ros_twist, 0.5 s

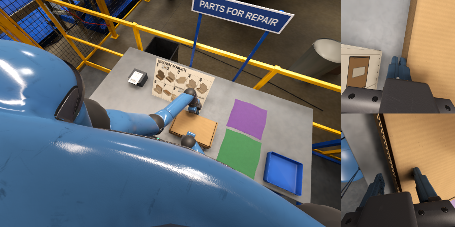R 317 -4 78, 35 0 -94, 94 1 35, 60. L 514 11 73, 0 -38 -93, -100 -1 0, 3. Base. Camera 84 24 961, 36 17 -92, 42 -91 0

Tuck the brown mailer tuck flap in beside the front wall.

right_twist: {linear: {x: -0.001, y: 0.001, z: 0.029}, angular: {x: -0.01, y: 0.01, z: 0.00}}
right_gripper: {position: 0.060}
left_twist: {linear: {x: 0.004, y: 0.004, z: 0.030}, angular: {x: 0.00, y: 0.00, z: 0.00}}
left_gripper: {position: 0.007}
cmd_vel: {linear: {x: 0.000, y: 0.000}, angular: {z: 0.000}}
